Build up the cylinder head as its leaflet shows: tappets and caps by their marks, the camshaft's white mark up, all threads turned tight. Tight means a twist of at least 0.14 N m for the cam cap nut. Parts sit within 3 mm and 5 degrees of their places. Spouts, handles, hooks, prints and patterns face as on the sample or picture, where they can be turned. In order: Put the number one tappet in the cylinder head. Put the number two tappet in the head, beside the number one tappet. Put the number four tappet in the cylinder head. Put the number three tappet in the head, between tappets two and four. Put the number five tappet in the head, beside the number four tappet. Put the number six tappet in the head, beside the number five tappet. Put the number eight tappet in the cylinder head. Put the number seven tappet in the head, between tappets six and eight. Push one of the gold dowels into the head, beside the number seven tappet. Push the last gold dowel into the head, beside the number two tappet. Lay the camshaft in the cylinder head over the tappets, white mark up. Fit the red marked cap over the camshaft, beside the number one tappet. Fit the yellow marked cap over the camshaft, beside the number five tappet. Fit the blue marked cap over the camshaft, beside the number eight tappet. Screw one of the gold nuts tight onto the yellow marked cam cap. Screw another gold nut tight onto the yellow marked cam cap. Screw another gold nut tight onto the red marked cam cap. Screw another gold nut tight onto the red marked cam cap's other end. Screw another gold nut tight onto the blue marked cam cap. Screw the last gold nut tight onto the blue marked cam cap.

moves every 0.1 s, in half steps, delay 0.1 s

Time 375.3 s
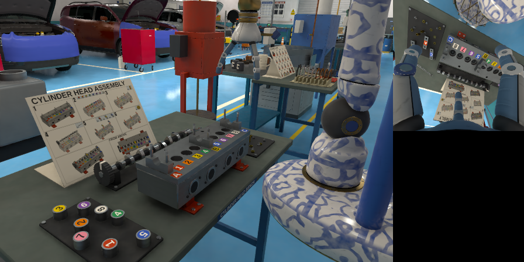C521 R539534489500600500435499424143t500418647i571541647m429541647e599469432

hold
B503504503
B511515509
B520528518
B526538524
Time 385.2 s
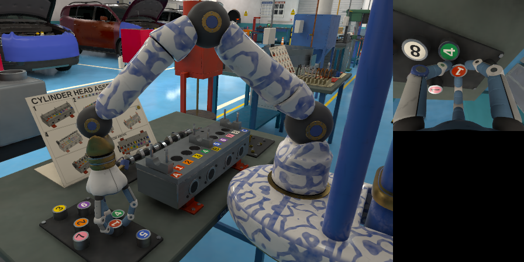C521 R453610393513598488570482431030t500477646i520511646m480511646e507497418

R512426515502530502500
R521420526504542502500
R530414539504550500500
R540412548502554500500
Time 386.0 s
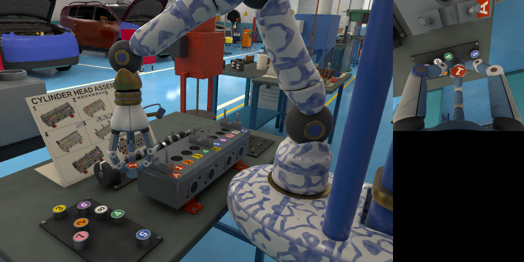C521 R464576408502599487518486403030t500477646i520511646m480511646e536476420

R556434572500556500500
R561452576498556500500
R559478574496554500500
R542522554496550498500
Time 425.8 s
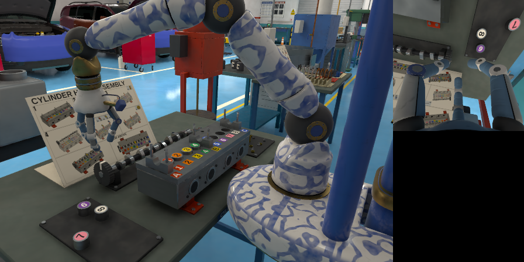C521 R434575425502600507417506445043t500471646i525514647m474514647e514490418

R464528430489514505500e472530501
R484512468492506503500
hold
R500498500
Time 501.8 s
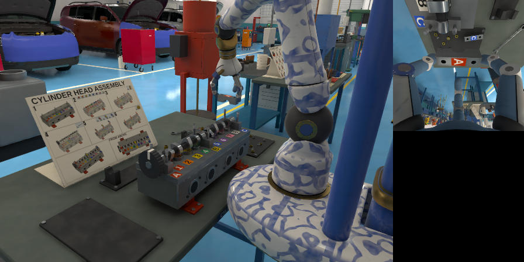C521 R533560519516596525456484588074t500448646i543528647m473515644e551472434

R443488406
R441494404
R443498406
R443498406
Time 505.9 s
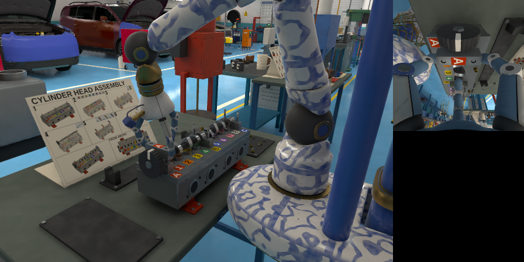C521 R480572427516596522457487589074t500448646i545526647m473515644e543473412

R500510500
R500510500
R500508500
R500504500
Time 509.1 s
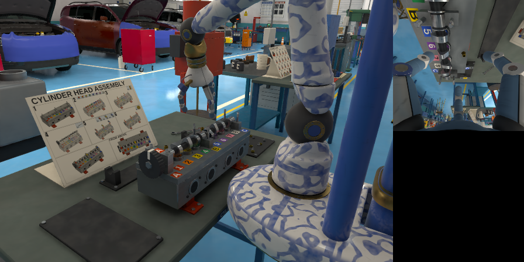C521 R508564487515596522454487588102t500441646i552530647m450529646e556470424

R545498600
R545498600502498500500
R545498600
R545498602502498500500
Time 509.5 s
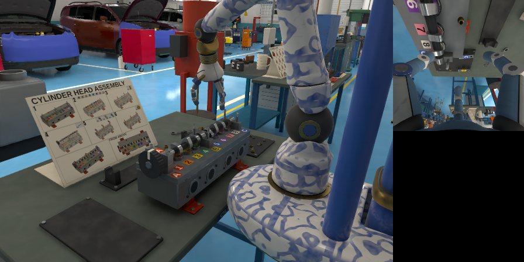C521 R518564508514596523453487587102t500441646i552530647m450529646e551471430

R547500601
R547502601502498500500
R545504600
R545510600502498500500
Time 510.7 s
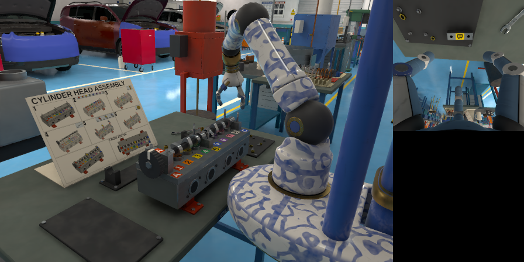C521 R545584565515596524450486585102t500441646i552530647m450529646e540495472

R501588506502498500500
R498570498
R496550498
R498528498
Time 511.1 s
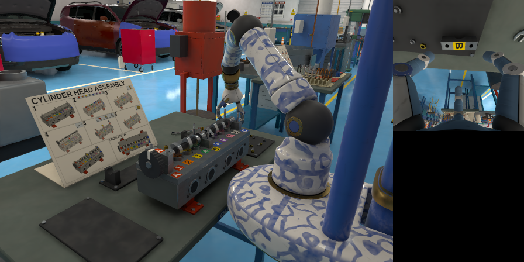C521 R545601567515596525449486585102t500441646i552530647m450529646e538503478

hold
hold
hold
R498516502500498500500
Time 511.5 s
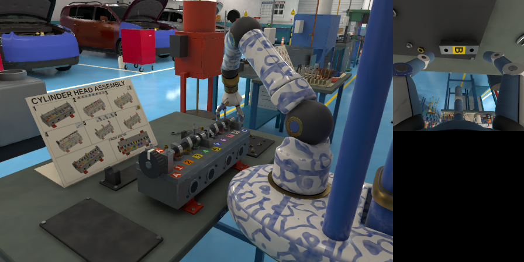C521 R545603567515596525449486585102t500441646i552530647m450529646e537504479

R498532502
R500538502500498500500
R500532500t500502500i498499500m503498500
R500518500t500508500i493496500m507496500
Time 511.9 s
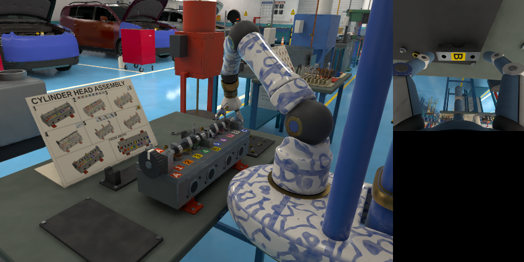C521 R545610567514596525448486584102t500441646i552530647m450529646e537507481

R500506500t500511500i490494500m511494500
R500502500t500510500i490494500m510494500
Rt500495500i501500500m504497500
Rt500496500i499498500
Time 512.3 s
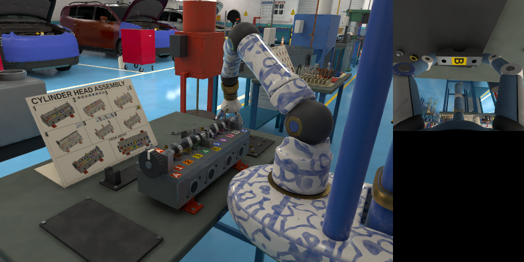C521 R545611567514596525448486584086t500448647i546528647m460523646e537508482

Rt500501500i494494499m505497499
Rt500509500i487492499m511494498
Rt500512499i485491498m513493497
Ri488491498m509495498
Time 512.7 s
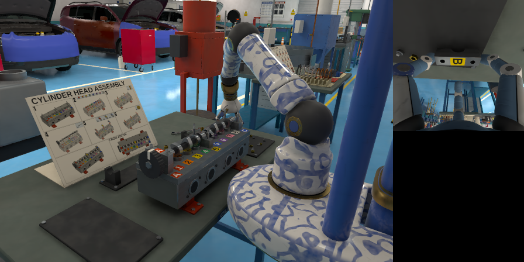C521 R545611567514596525448486584079t500446647i542527646m467519645e537508482

R500498500t500516498i486486497m509495498
Rt500515499i488484498
Rt500514499
hold
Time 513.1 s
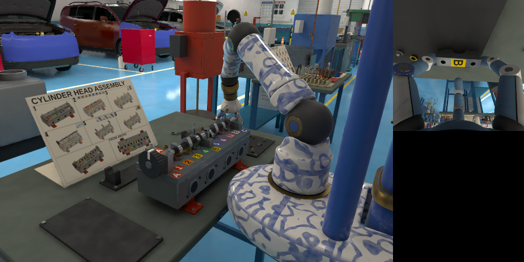C521 R545611567514596525448486584070t500448646i540529646m477513643e537508482

R500494500i488482498
R500470500
R500440500
R500412498
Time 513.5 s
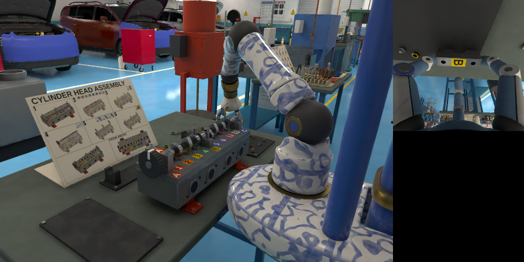C521 R545607567514596525448486584069t500448646i541529647m478513643e537507481

R500398496500502500500i488481497m500500501
R496392486
R491392473500504500500
R485402455
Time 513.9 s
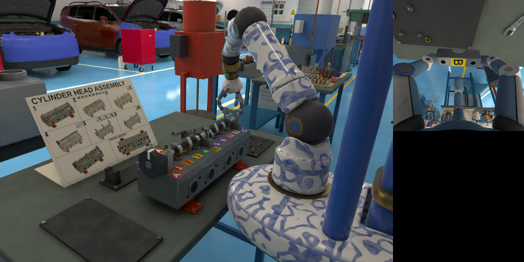C521 R544586566514596525449485585070t500448646i541528647m478513644e539498474

R477412440
R474426424498502500500
R468438413498504500500
R465454403
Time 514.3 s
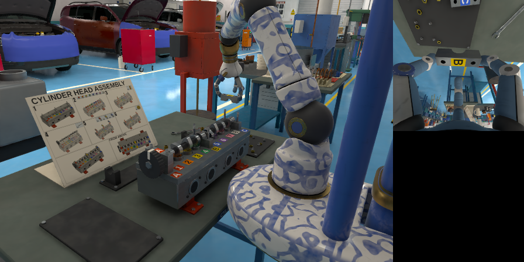C521 R539568552514596525450485585070t500448646i541528647m478513644e541486460

R463466399i489481497
R461474398498502500500
R460482396498504500500
R460490396
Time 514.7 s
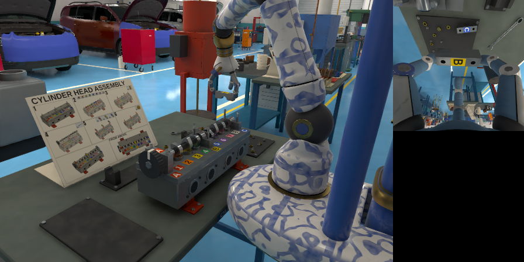C521 R531561531514596525452485586070t500447646i542527647m478513644e545476443

R460492394498502498500
R460494394498504498500
R460496394
R460498394498502500500
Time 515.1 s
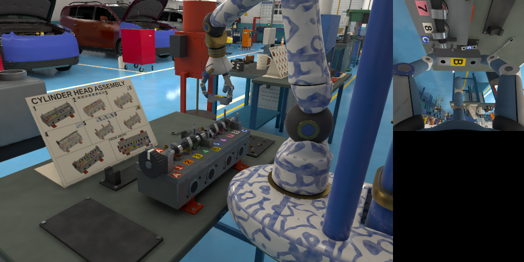C521 R523559509516596525454485587070t500447646i542527647m478513644e554471430

R460498394498502500500
R460498394
R460500394498502500500
R463504401498504500500
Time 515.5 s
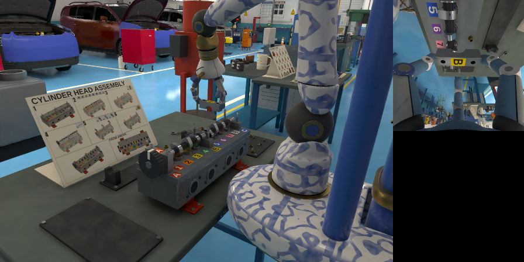C521 R515558486516596524454485588070t500447646i542527647m478513644e564469424

R468506415
R475514440
R486522461
R494516483
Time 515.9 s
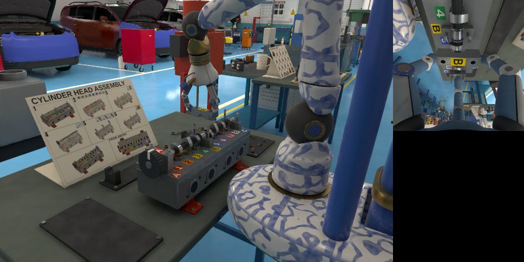C521 R509560471517596524456485589070t500447646i542527647m478513644e567468422

R497506494
hold
hold
hold
R500504498
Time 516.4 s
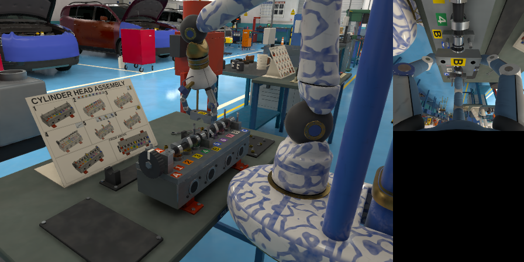C521 R509562469517596523456486589070t500447646i542527647m478513644e566469422

R498508496498498502500
R496510496498496502500
R498508498
R500510498
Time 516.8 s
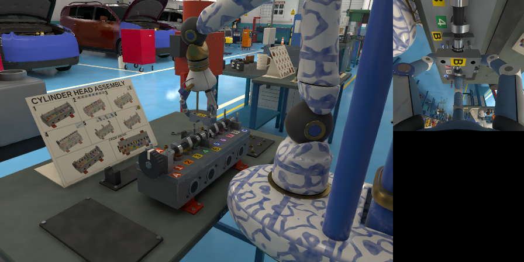C521 R508564468515596523455486588070t500447646i542527647m478513644e565469422

R500510500
R500510500
R500510500
R500510500
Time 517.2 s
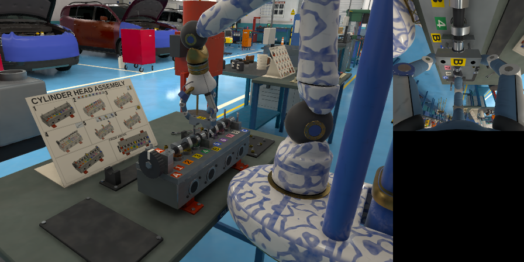C521 R508566468515596523455486588070t500447646i542527647m478513644e564469422

R500512500
R500512500
R500510500
R500510500
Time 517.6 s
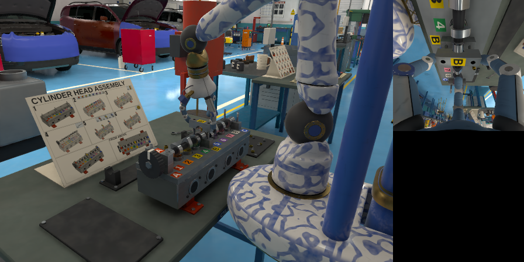C521 R508569468515596523455486588070t500447646i542527647m478513644e563469422

R500510500
R502510500
R502510500
R500510500
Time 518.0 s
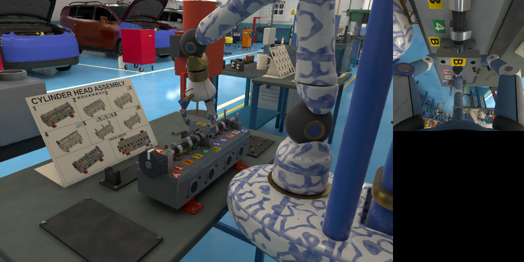C521 R508571468515596523455486588070t500447646i542527647m478513644e562469422

R500512500
R500512500
R500510500
R500510500
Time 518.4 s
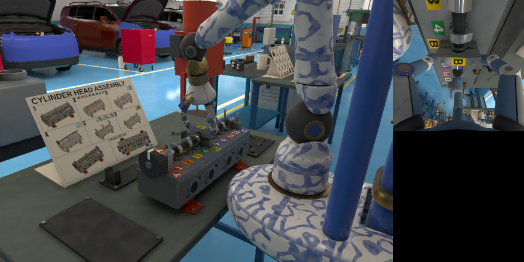C521 R508574468515596523455486588070t500447646i542527647m478513644e560469423

R500508500
R500504500
hold
Rt499514499i489482497
hold
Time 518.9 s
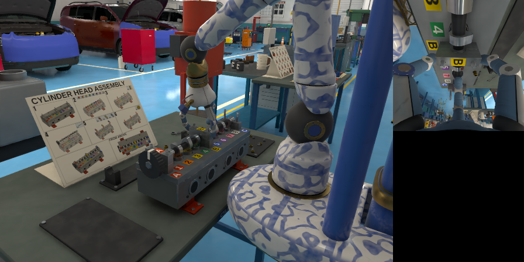C521 R508575468515596523455486588070t500448646i543527647m478513644e559469423

Rt499509500i491491499
R502500502t500502500i498497500
R502498504t500499500i501500500m499500500
Rt500498500i501500500m498501500
Rt500498500i501500500
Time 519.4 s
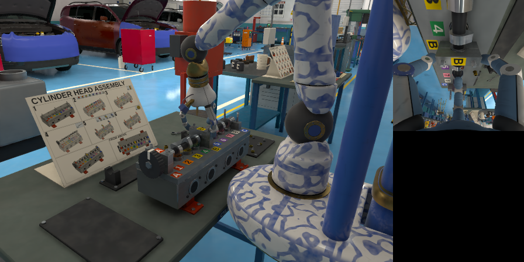C521 R508575469515596523455486588073t500446647i544528647m477513644e559469423

Rt500498500i501501500m497502500
Rt500494500i506503500m491506501
Rt500491500i510504500m481511502
Rt500494500i507502500m477513502
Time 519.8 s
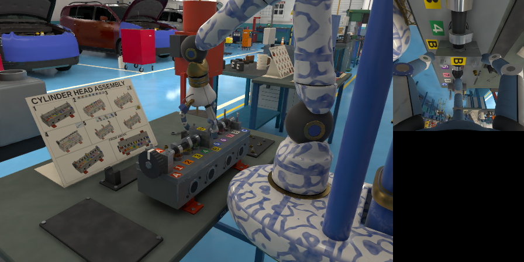C521 R508575469515596523455486588084t500441647i548530647m471517644e559469423

Rt500499500i502500500m482511502
Rt500503500i498498500m489506501
R500492500t500504500i498498500m495503500
R500466500498498500500
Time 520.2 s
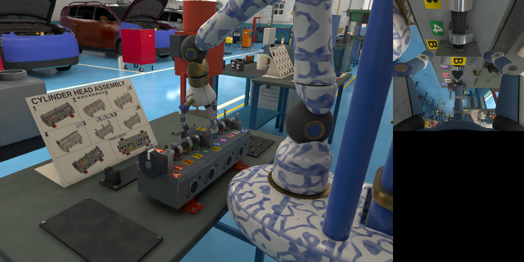C521 R508575469515596523455486588104t500439647i552531647m450529647e559469423

R504446514496498502500
R513454549496498502500
R523472584494496503500
R525484602494496503500
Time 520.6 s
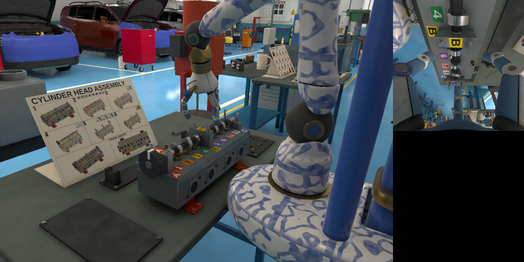C521 R510566475513597521453488588103t500441647i551530647m449529647e564469423

R528490606494496503500
R530494605494496503500
R528494608494496503500e443514530
R528496608496496502500
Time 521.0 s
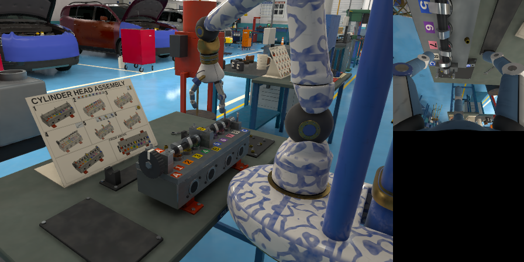C521 R516564498510598515451491587103t500441647i551530647m449529647e557470428

R526498606496496502500
R530506607496496502500
R528516604496496504500
R525532602496496504500
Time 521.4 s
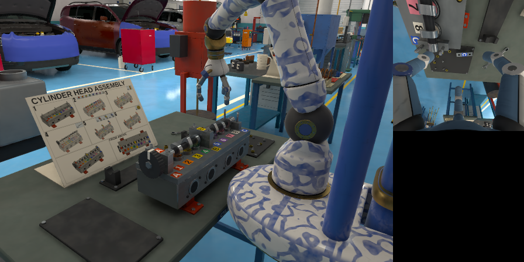C521 R522565521508599512449494586103t500441647i551530647m449529647e544475438

R524548594496496504500
R521566580496496504500
R517582563496496504500
R509596541494494505500
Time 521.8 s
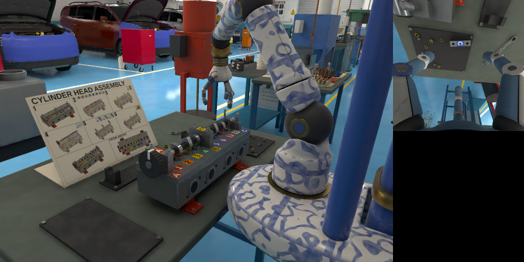C521 R527576540505600508446496584103t500441647i551530647m449530647e537485456

R503602524
R501596510496496504500
R500582500
R500564498496498502500
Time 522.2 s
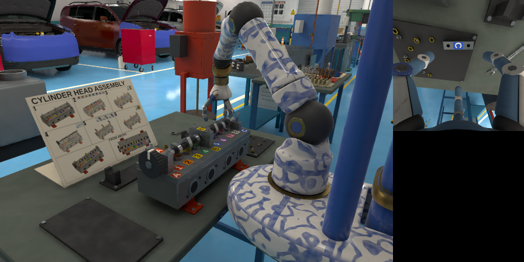C521 R528597544502600504444498583103t500441647i551530647m449529647e535495469

R498546498
R498522500
R500506498
hold
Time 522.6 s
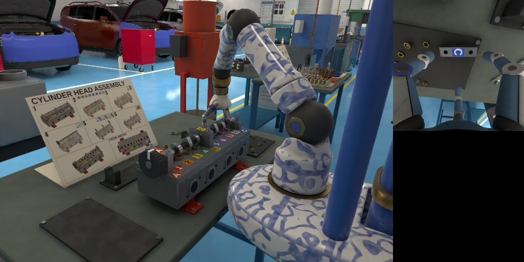C521 R528605544501600503443499582103t500441647i551530647m449529647e534499473

hold
R500516500
R500532500
R500538500
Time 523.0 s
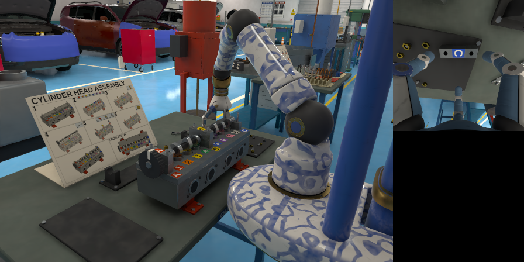C521 R528607544501600503443498582103t500441647i551530647m449529647e534500473

R500532500t500503500i498499500m502499500
R500518500t500508500i493496500m507496500
R500508500t500511500i490494500m510494500
Rt500509500i490494500m510494500
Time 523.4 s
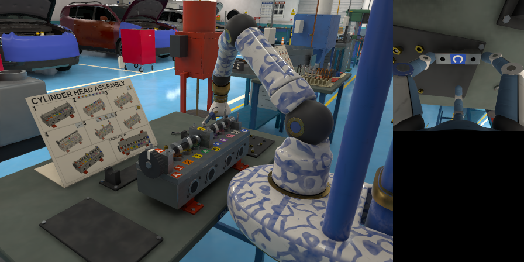C521 R528613544501600503443498582094t500446647i547527647m453527647e533503475

Rt500497500i498498500m501499500
Rt500501500i493494500m504498500
Rt500507500i488490499m509495499
R502496500t500511499m511494498
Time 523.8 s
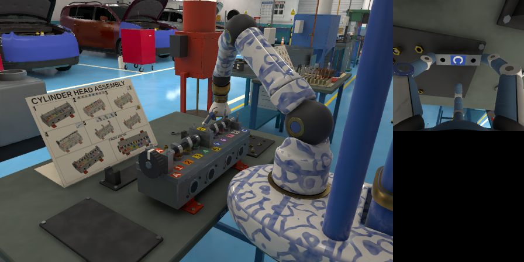C521 R528613544501600503443498582086t500445647i544527647m459523647e533503475

R502470500t500516498i486488497m512493497
R500440498t500517498i486486497m509495498
R502412496500504500500i487484497
R503396492500506500500t500514499i488483497e510456461
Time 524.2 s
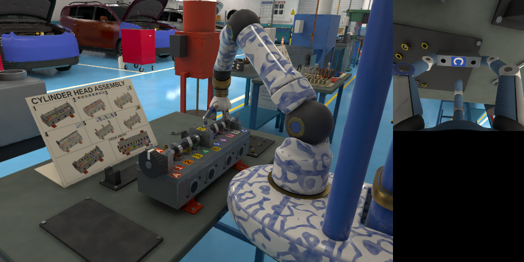C521 R528604544501600503444498583073t500448646i540529647m472516644e534500473

R506390481500508500500e513452452
R508392467500508500500i489481497e518448446
R515400450498510500500
R519408436498510500500
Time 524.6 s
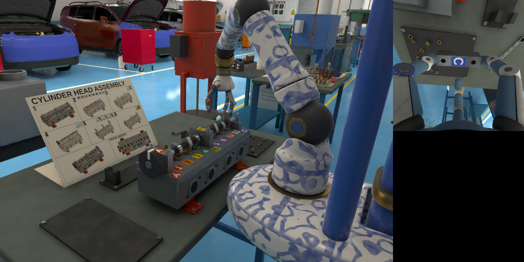C521 R529582539501600504449497586072t500448646i541528647m474515644e538489463

R523422421498508500500
R527434413498508500500
R525448415498508498500i489481497
R522462423498506498500
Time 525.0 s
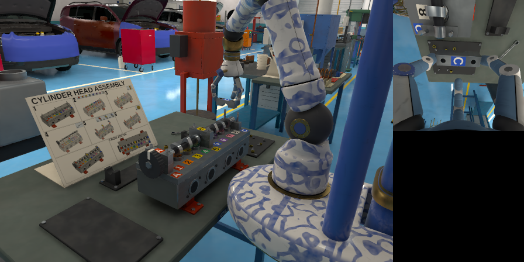C521 R534566522501600504454497589072t500448647i541528647m474515644e547477446

R518486442498506500500
R512506462
R504510481i489481497
hold
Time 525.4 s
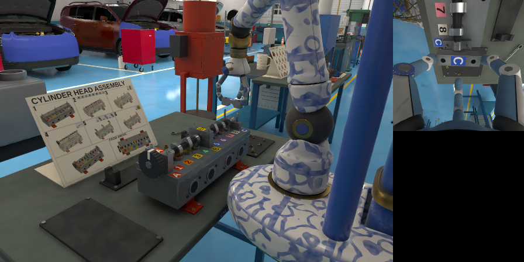C521 R538563511501600503457497590073t500448647i542527647m474515644e556471436

hold
hold
R500502500
R500506498500498500500
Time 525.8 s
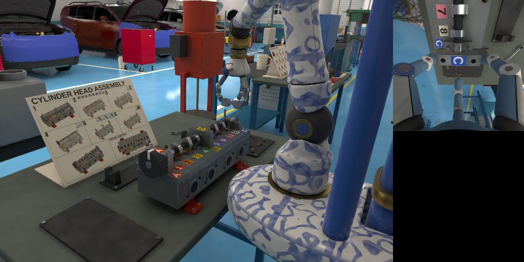C521 R537564511501600503457498590073t500448647i543527647m474515644e556471435

R498510496498496500500
R498510496498494500500
R498510498
R500510500
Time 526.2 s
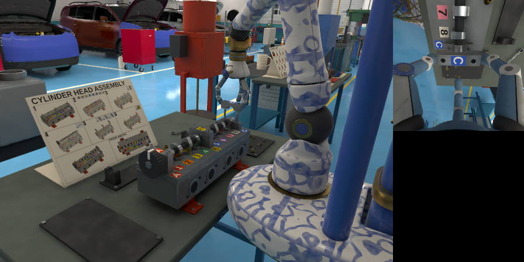C521 R537566510501600502455499589073t500448647i543527647m474515644e556472436

R500510500
R500510500
R500510500
R500510500
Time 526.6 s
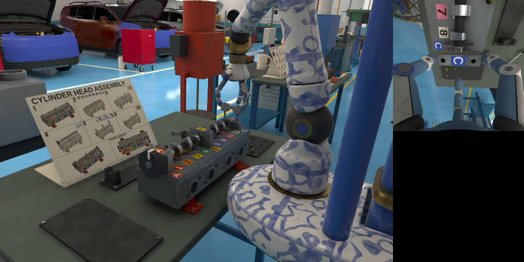C521 R537568510501600502455499589073t500448647i543527647m474515644e555472437

R500510500
R500510500
R500512500
R500512500
